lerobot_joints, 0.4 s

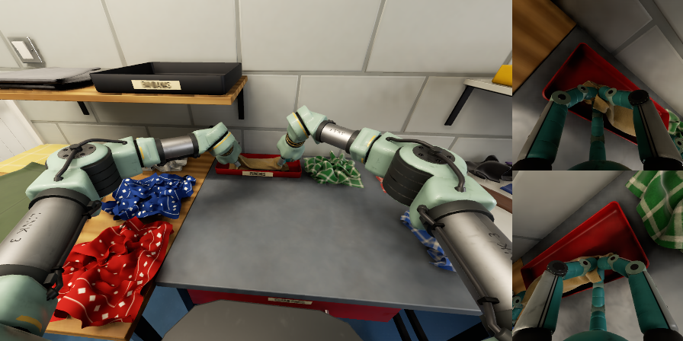R joints 96 10 -94 56 -125 73 2, 755 -38 845, 56 12 -82, -70 -45 -54, 1, tips 0 -9 143, 8 4 142, -6 5 142. L joints 94 28 -96 80 -148 71 24, 754 164 845, 74 1 -67, 63 -36 69, 2, tips 0 10 143, 7 -3 143, -8 -5 143. Torso joints 177. Base. Head 6 34. Camera 116 9 1231, 82 8 -57, 10 -100 0
{"right_j1.pos": 95.8, "right_j2.pos": 9.7, "right_j3.pos": -93.9, "right_j4.pos": 56.2, "right_j5.pos": -125.1, "right_j6.pos": 73.1, "right_j7.pos": 1.7, "right_grip.pos": 1, "right_thumb_x.pos": 0.0, "right_thumb_y.pos": -9.0, "right_thumb_z.pos": 143.1, "right_index_x.pos": 7.8, "right_index_y.pos": 3.5, "right_index_z.pos": 142.3, "right_middle_x.pos": -5.8, "right_middle_y.pos": 4.9, "right_middle_z.pos": 142.1, "left_j1.pos": 94.1, "left_j2.pos": 27.7, "left_j3.pos": -96.3, "left_j4.pos": 79.7, "left_j5.pos": -148.0, "left_j6.pos": 70.9, "left_j7.pos": 24.4, "left_grip.pos": 1, "left_thumb_x.pos": 0.0, "left_thumb_y.pos": 10.4, "left_thumb_z.pos": 143.4, "left_index_x.pos": 6.7, "left_index_y.pos": -3.4, "left_index_z.pos": 142.7, "left_middle_x.pos": -7.8, "left_middle_y.pos": -4.7, "left_middle_z.pos": 142.7, "t1.pos": 177.5, "forward.pos": 0.0, "left.pos": 0.0, "turn_left.pos": 0.0, "pan.pos": 5.6, "tilt.pos": 34.4}

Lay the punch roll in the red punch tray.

{"right_j1.pos": 93.6, "right_j2.pos": 9.0, "right_j3.pos": -92.3, "right_j4.pos": 53.1, "right_j5.pos": -126.6, "right_j6.pos": 69.3, "right_j7.pos": 5.7, "right_grip.pos": 13, "right_thumb_x.pos": 0.0, "right_thumb_y.pos": 10.2, "right_thumb_z.pos": 130.4, "right_index_x.pos": -16.8, "right_index_y.pos": -9.6, "right_index_z.pos": 121.9, "right_middle_x.pos": 17.9, "right_middle_y.pos": -10.0, "right_middle_z.pos": 121.7, "left_j1.pos": 92.2, "left_j2.pos": 25.4, "left_j3.pos": -93.9, "left_j4.pos": 73.5, "left_j5.pos": -146.6, "left_j6.pos": 69.9, "left_j7.pos": 26.9, "left_grip.pos": 13, "left_thumb_x.pos": 0.0, "left_thumb_y.pos": -9.6, "left_thumb_z.pos": 130.8, "left_index_x.pos": -17.7, "left_index_y.pos": 10.5, "left_index_z.pos": 121.4, "left_middle_x.pos": 16.9, "left_middle_y.pos": 10.4, "left_middle_z.pos": 121.4, "t1.pos": 177.6, "forward.pos": 0.1, "left.pos": 0.1, "turn_left.pos": 0.0, "pan.pos": 5.7, "tilt.pos": 34.3}
